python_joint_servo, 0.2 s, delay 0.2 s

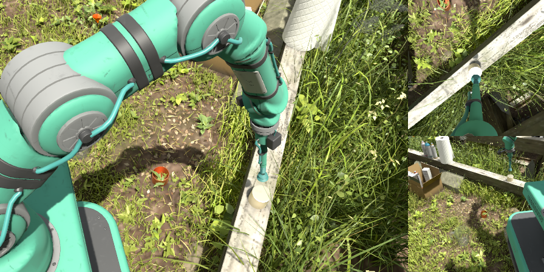R joints -16 48 13 85 -38 34 -78, 681 102 379, 19 -20 -96, 93 35 11, 40. Torso joints 221. Camera 199 -277 1257, 34 51 -79, 92 -37 15
arm.servo_j([-0.279, 0.829, 0.228, 1.490, -0.660, 0.600, -1.361])
arm.gripper.move(0.040)
torso.move(0.221)

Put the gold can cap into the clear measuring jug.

arm.servo_j([-0.151, 1.032, 0.144, 1.318, -0.242, 0.722, -1.910])
